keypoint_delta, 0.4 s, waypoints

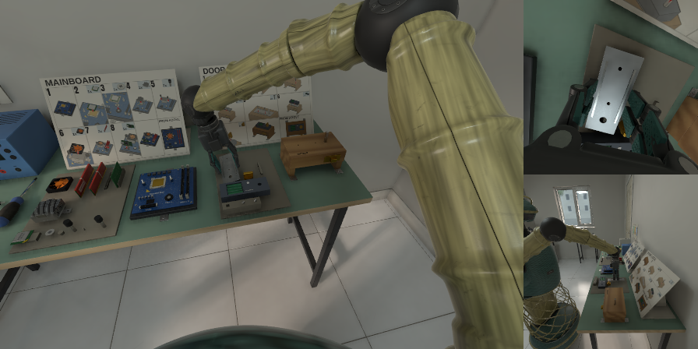R -119 505 606, 24 97 5, 94 -24 22, 53. Camera 1342, 0 68 73, 100 0 0

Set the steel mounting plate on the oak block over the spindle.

R501503500537491510462510492
